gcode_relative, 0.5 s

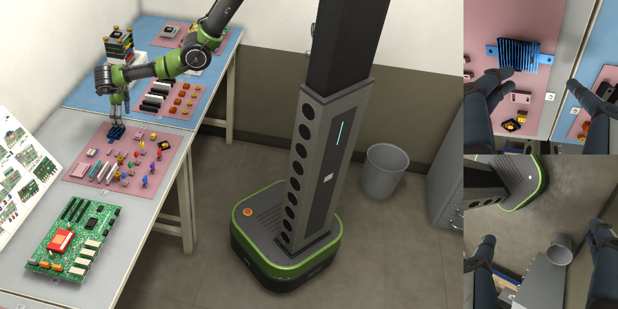R 293 -377 800, -26 18 -95, 83 -46 -31, 126, tips 0 -75 146, 12 74 147, -12 74 147. L 415 593 912, -4 0 -100, 69 -72 -3, 74, tips 0 46 145, 12 -45 147, -12 -44 147. Base. Camera -900 1022 2000, 58 -43 -70, -58 -82 2

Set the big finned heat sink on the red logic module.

T2 G91 G1 X-3.7 Y26.6 Z-2.5 A1.3 B0.6 C52.1 S73.8
